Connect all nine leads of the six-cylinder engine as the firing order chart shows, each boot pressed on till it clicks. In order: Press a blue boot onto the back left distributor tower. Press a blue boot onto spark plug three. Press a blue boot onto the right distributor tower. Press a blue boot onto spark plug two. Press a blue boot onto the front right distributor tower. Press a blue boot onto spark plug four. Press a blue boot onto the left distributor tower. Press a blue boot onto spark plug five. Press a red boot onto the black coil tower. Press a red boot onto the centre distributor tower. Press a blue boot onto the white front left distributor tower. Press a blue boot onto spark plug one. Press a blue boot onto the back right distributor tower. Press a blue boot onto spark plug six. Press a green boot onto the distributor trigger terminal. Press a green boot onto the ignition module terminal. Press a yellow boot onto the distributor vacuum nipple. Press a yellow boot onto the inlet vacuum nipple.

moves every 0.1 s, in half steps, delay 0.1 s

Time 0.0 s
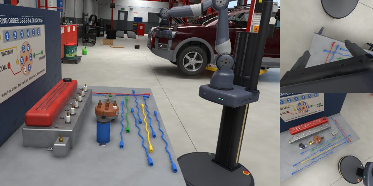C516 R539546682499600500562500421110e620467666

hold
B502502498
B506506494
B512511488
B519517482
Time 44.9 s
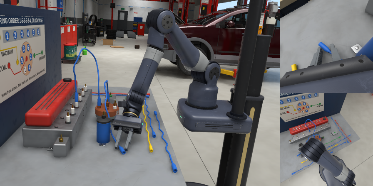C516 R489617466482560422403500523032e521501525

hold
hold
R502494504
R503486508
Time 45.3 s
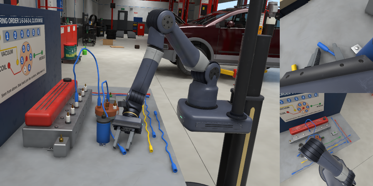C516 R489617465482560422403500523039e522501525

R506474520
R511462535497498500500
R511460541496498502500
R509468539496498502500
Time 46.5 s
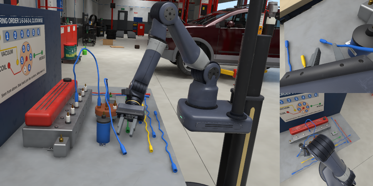C516 R491607475482558420402500522039e525493533

hold
hold
R511490500500498500484
R524482495503496500500
R535472489510490498500
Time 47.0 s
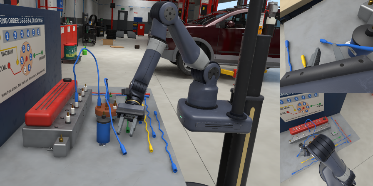C516 R492607475483558420402500521035e526492534

R541464484514480497500
R531462480520470497500
R514466480527464498500
R495474482530462501500
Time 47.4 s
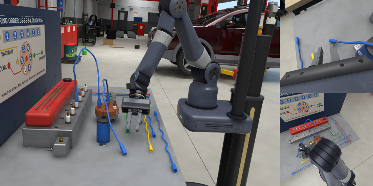C516 R499600471495566425400500507023e534485534

R483484483528462502500
R473498488530460504500
R470510491530462506500
R470520494527464509500
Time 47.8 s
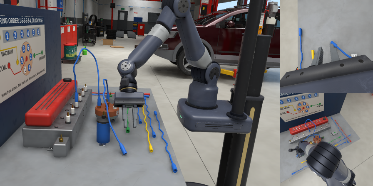C516 R496596467513581443402500478023e536485531

R474526495523468508500
R483524498516478507500
R492518500509486505500
R499508501
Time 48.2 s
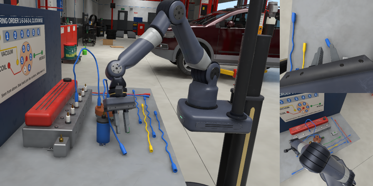C516 R490602466519590462410500456023e531492525

hold
R501498501500500500500
hold
R503500500
R507504496504496501500
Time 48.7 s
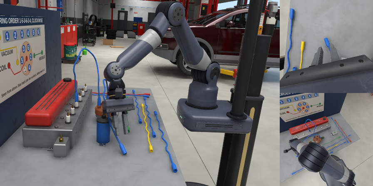C516 R490603465519591464411500453023e530493524

R511512486509492505500
R518522473513486510500
R523532464517480511500
R523536464517482511500
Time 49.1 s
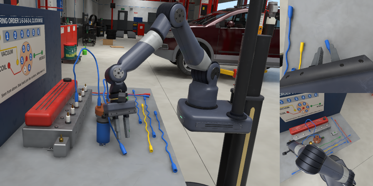C516 R492606462518594471415500448023e531495519

R518536473513486510500
R510528487507492507500
R503522500
R497512509500500500500
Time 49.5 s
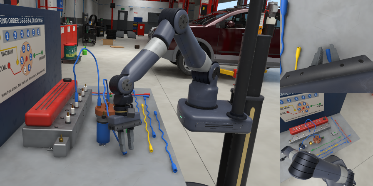C516 R496614456514597482421500439023e533500511

R493504513
R489498517
R486498520
R489498517
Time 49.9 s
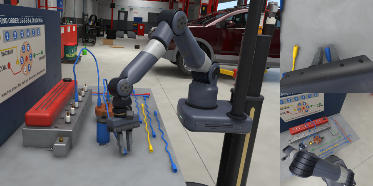C516 R494616458514598483421500439023e531501512

R493498513
hold
hold
R501498501500500500477
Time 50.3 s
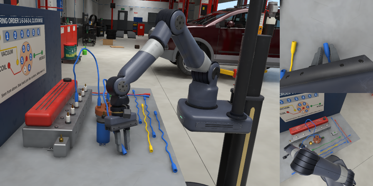C516 R492616460514597482421500439023e530501513

hold
hold
hold
hold
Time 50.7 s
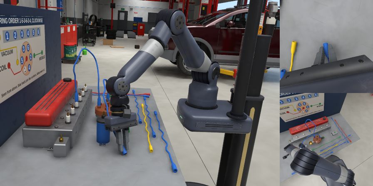C516 R492616460514597483421500439014e530501513

hold
R501490501
R499478504501498501500
R489456509506494506500
R476436516510490510500
R458420526517484517500
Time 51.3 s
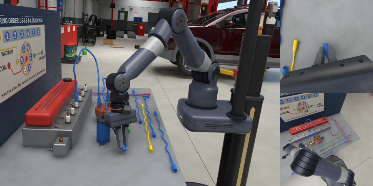C516 R491611461512598485422500437014e532499514

R443414537524478521500
R432416545527474526500
R423422554527472529500
R419432561526474531500
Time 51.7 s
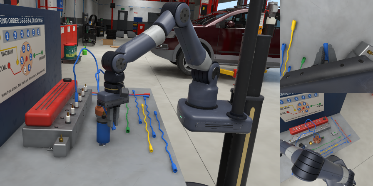C516 R479593468498600501433500426014e535493518

R415438568525474535500
R412448577523472536500
R411458581522472535500
R410478582519474535500
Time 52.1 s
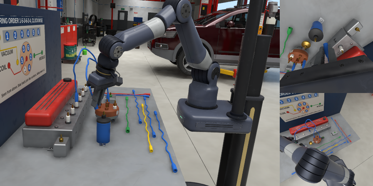C516 R460580482472595516449500414014e536489522

R414494578516474535500
R422512567512478531500
R439524552509484525500
R462524533506488517500
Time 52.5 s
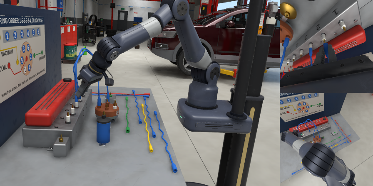C516 R441578498446582519466500406014e534488528

R483516514
R494508506500498503500
hold
hold
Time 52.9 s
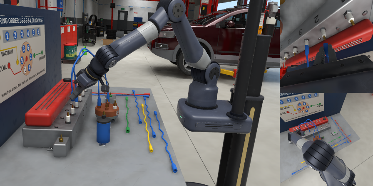C516 R435582503439577519471500404014e531489529

R503500503
hold
hold
hold
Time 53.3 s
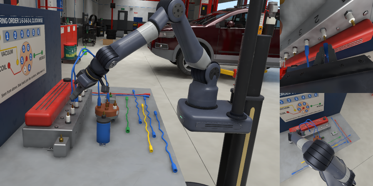C516 R435582503439577519471500404014e531489529

hold
R501502501
R501506501500500503500
R500512500
R501518501
R501520501
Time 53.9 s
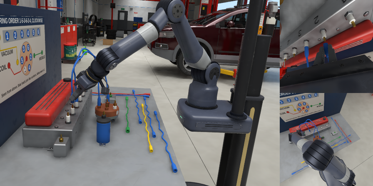C516 R435584503438576519471500404014e531490529

R501520501
R503522503
R501526501500500500500
R501522501
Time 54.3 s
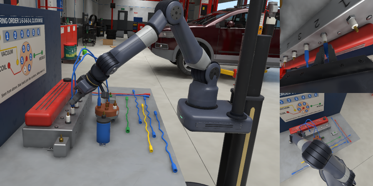C516 R435588503438576519471500404014e529492527

R501522501
R501510501
R501504501
R501498501
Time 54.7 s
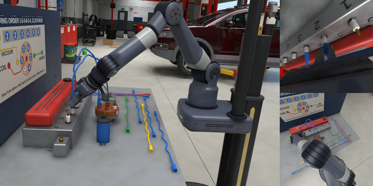C516 R435589503437575519471500404014e529493527

R501494501
hold
R501492501
hold
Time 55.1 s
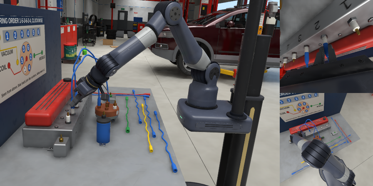C516 R435589503438576519471500404014e529493527

hold
R501492501500500503510
hold
hold
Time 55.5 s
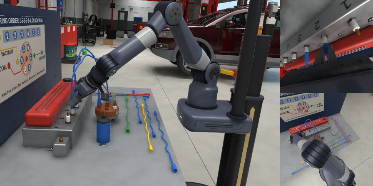C516 R435588502438576519471500404022e529492527

hold
R507496501
R514488500
R525472497
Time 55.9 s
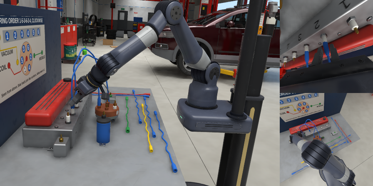C516 R436588502438576519471500404024e529492527

R540456496499502499500
R557442502498510496500
R572436511497518492500
R584436528495528487500
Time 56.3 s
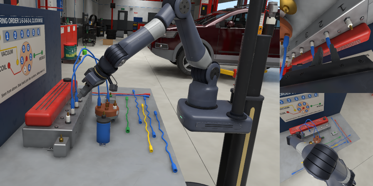C516 R446577502440577521466500406024e537485529

R593438545493538485500
R593442559490544482500
R588448568487546479500
R579456576485548480500
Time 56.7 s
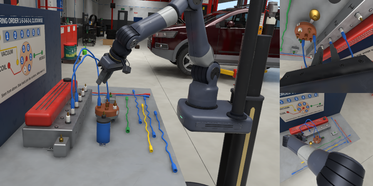C516 R465565512457585530441499419024e550475536

R568464582484548482500
R556472589483548483500
R541478590481546485500
R530482593480546486500
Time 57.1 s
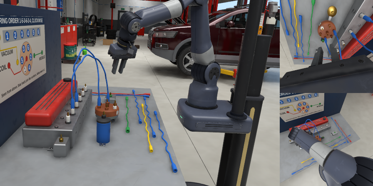C516 R478557530479593530417499444024e559470547

R520488597480548489500
R508496599479546491500
R498500600476546493500
R485504599476546496500
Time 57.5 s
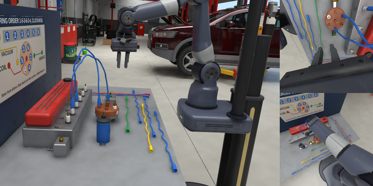C516 R481555551496598517403500477024e562468556

R475508598477544498500
R465512600476544499500
R458516598476544502500
R448520594476544505500
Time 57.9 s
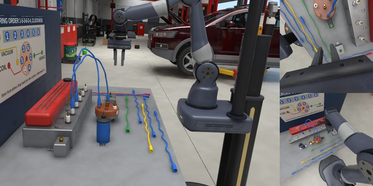C516 R475557573500600499401500511024e556470564

R440522595476544508500
R433526593476544510500
R427530591476542513500
R424534585478542515500
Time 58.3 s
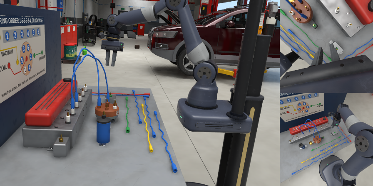C516 R461563594491598481410500544024e543476576

R420536581479542516500
R411540581479544519500
R411542575481542520500
R410548571482542522500
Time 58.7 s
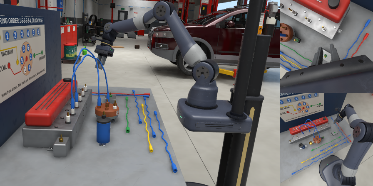C516 R442572612472591470429501570024e531488590

R409552566485542524500
R409554560486542526500
R408560558486542529500
R409566554491542530500
